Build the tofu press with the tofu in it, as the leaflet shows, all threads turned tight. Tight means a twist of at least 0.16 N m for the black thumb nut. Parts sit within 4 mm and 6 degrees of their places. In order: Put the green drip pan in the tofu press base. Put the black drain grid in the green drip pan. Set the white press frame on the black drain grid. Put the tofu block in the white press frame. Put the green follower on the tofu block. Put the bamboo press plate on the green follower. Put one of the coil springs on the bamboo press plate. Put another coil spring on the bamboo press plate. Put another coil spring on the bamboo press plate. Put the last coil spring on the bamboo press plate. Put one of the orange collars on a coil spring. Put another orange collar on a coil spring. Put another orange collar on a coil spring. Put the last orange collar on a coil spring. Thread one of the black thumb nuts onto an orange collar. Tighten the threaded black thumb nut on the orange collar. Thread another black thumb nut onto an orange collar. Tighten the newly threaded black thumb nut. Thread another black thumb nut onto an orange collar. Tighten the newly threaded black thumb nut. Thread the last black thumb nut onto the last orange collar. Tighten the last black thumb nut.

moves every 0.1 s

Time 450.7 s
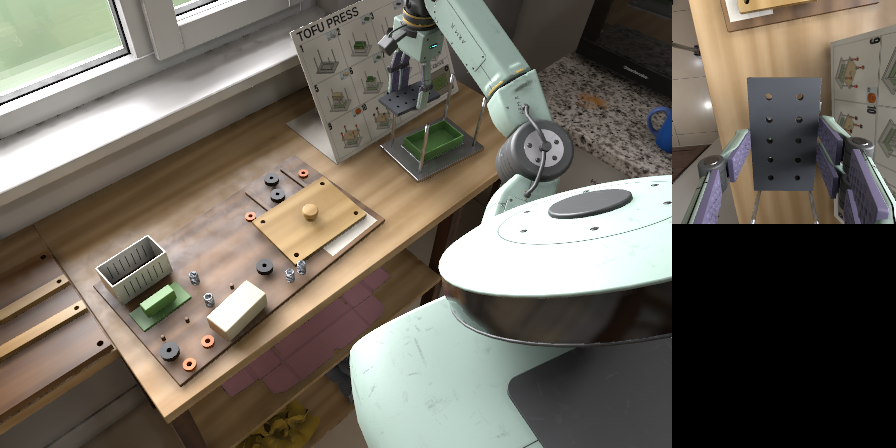C549 R543667482499600499442501581059e579646410

R541509532
R536522528501502499500
R526538521
R515548513
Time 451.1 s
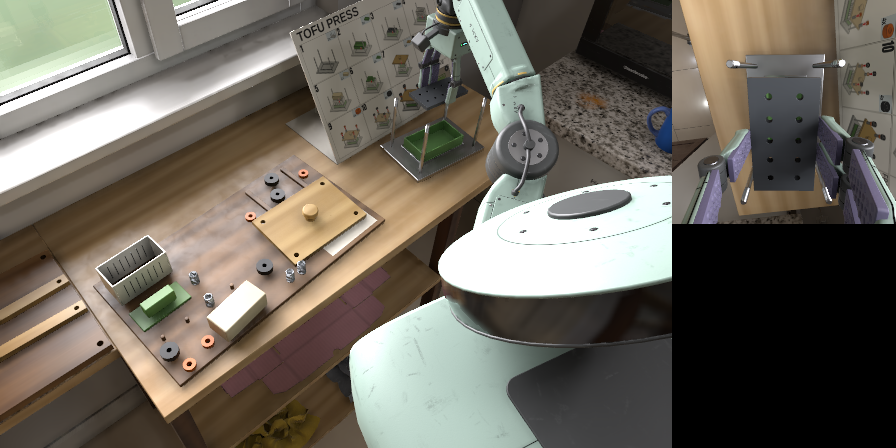C549 R558676494500600499445500583059e577651413

R506550506
R502547502
R499537500
R499525500
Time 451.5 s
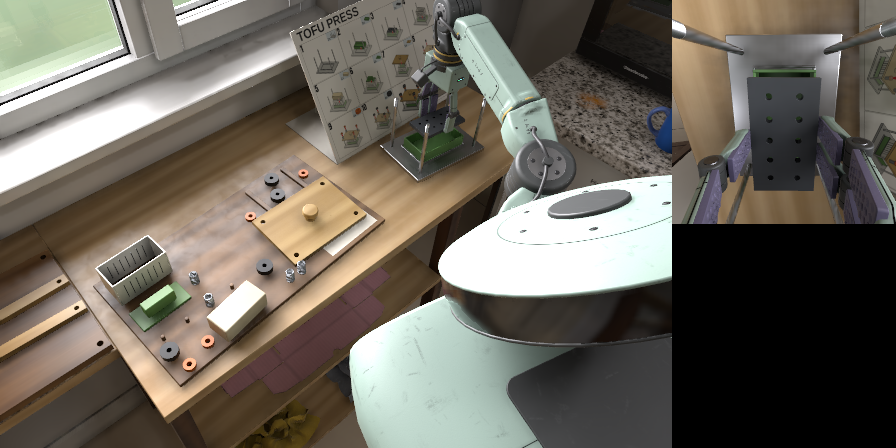C549 R560696495501600500445500583059e587660413

R500513500
R500503500
hold
hold
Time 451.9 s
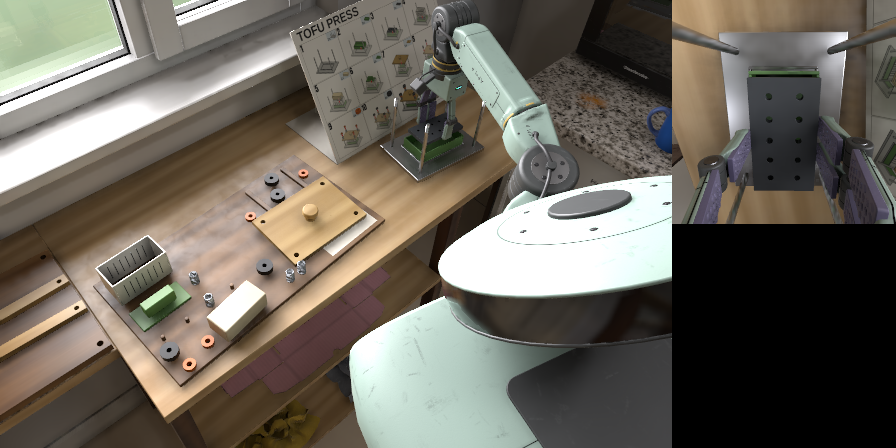C549 R560699495500600500445500583059e588662412

R500506500
R500511500
R500512500
R500509500
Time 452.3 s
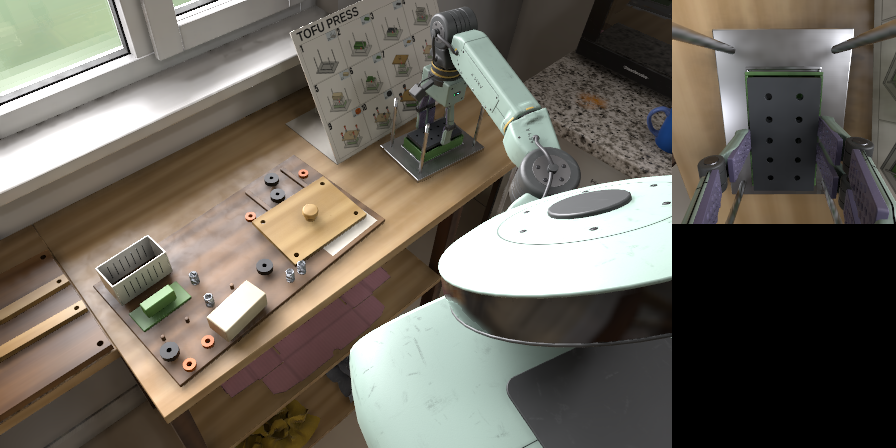C549 R560704495500600500445500583059e589664412

R500505500
R500502500
hold
hold
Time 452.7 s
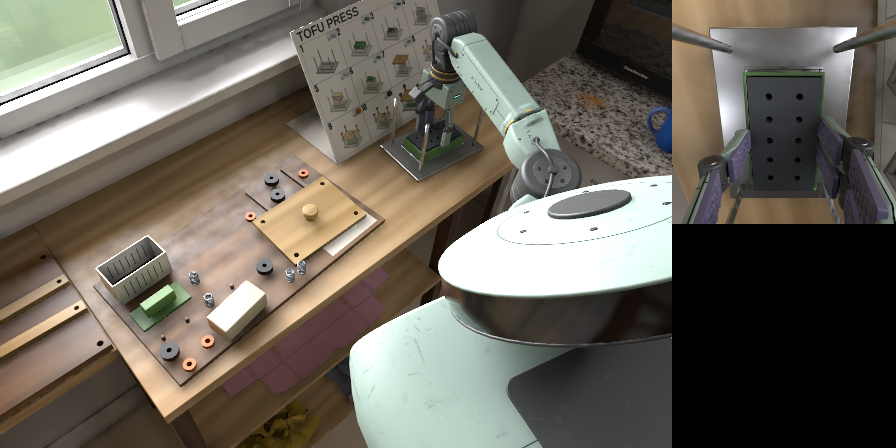C549 R560705495500600500445500583059e590664412

R500499500500500500510
R500499500500500500508
hold
hold
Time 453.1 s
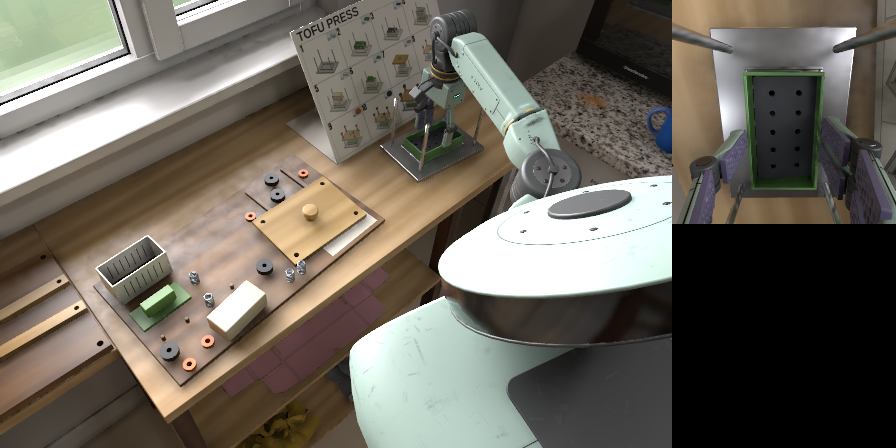C549 R560704495500600500445500583068e590664412

R500499500
R500492500
R500483500
R500470500
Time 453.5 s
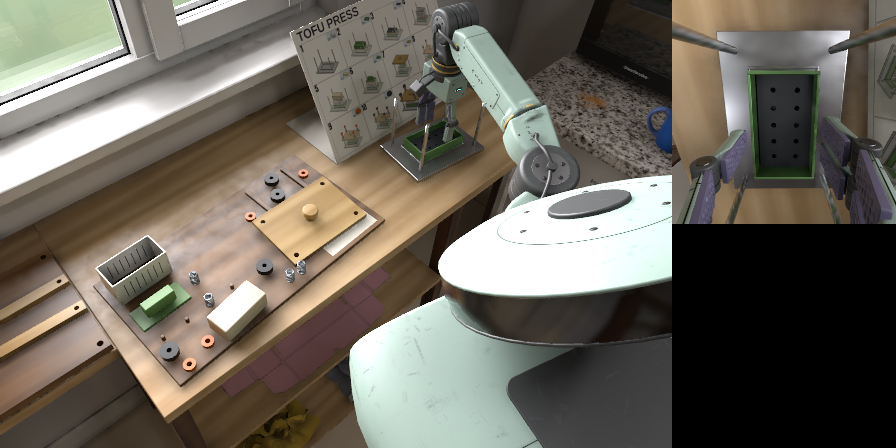C549 R560699495500600500445500583068e589662412

R499460499
R496452498
R492450495500500500505
R482455489
